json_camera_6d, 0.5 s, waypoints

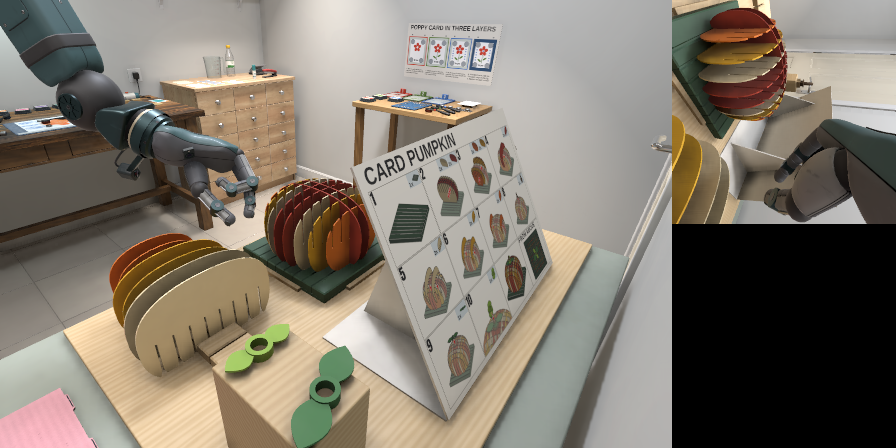R -131 -16 504, 46 86 -23, 85 -34 41, 3, tips 15 34 124, 16 60 125, 6 43 74. Base. Camera 1246, 1 -88 -47
{"arm": {"position": [-0.131, -0.016, 0.504], "rotation": [-0.271, 0.384, 0.883, 0.846, -0.343, 0.409], "gripper": 0.003, "thumb": [0.015, 0.034, 0.124], "index": [0.016, 0.060, 0.125], "middle": [0.006, 0.043, 0.074]}, "base": [0.000, 0.000, 0.000]}

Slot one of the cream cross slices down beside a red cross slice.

{"arm": {"position": [-0.131, -0.015, 0.503], "rotation": [-0.270, 0.383, 0.883, 0.846, -0.343, 0.408], "gripper": 0.003, "thumb": [0.015, 0.034, 0.124], "index": [0.015, 0.060, 0.125], "middle": [0.006, 0.043, 0.074]}, "base": [0.117, -0.010, -0.183]}
